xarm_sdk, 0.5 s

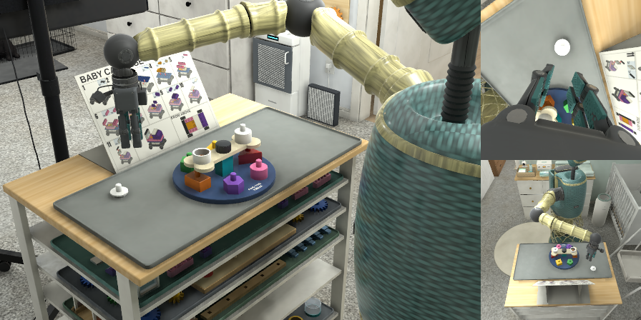R 840 -139 172, -1 0 -100, 48 -88 0, 36. Base. Camera -17 1059 871, 37 -80 -47, -91 -41 -2
arm.set_servo_cartesian([840.4, -138.6, 171.5, -179.8, 0.3, 28.9])
arm.set_gripper_position(270)
base.move(0.0, 0.0, 0.0)

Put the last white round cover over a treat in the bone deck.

arm.set_servo_cartesian([864.8, -114.3, 81.6, -179.9, -0.3, 29.6])
